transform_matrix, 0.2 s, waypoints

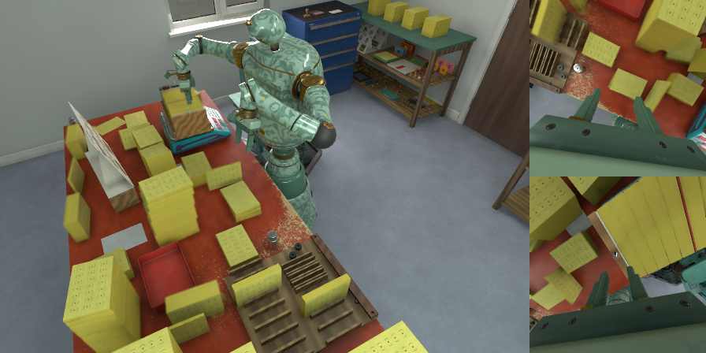R 342 -344 330, 0 1 -100, -53 -85 -1, 32. L 409 242 410, 25 0 -97, 0 -100 0, 58. Base. Camera 927 1085 1156, -43 -59 -68, -79 62 -4
right matrix: 0.850 -0.526 0.001 0.342 -0.526 -0.850 0.010 -0.344 -0.004 -0.009 -1.000 0.330; gripper: 0.032
left matrix: 0.968 0.003 0.250 0.409 0.003 -1.000 0.002 0.242 0.250 -0.001 -0.968 0.410; gripper: 0.058
base: 0.000 0.000 0.000

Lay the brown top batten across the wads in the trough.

right matrix: 0.847 -0.532 0.004 0.357 -0.532 -0.847 0.014 -0.292 -0.004 -0.014 -1.000 0.330
left matrix: 0.968 0.003 0.250 0.409 0.003 -1.000 0.001 0.242 0.250 0.000 -0.968 0.410
base: 0.000 0.000 -0.001
